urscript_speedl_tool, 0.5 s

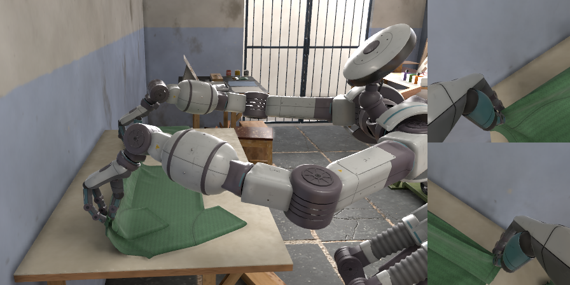R -345 541 1635, -2 100 1, -100 -2 -7, 0, tips 20 44 154, 30 64 155, 6 64 154. L -298 543 1020, -2 100 -1, 100 2 8, 0, tips 21 -42 154, 30 -62 155, 6 -63 154. Base. Camera 658, 0 31 95, 100 -1 0

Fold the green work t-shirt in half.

speedl(in_tool([0.002, -0.085, -0.081, -0.04, -0.01, 0.00]), a=5) # right
rq_move(255) # right
set_thumb([0.000, 0.000, 0.000]) # right
set_index([0.000, 0.000, 0.000]) # right
set_middle([0.000, 0.000, 0.000]) # right
speedl(in_tool([0.001, 0.087, -0.080, 0.04, 0.01, -0.01]), a=5) # left
rq_move(254) # left
set_thumb([0.000, 0.000, 0.000]) # left
set_index([0.000, 0.000, 0.000]) # left
set_middle([0.000, 0.000, 0.000]) # left
set_base([0.000, 0.000, 0.000])
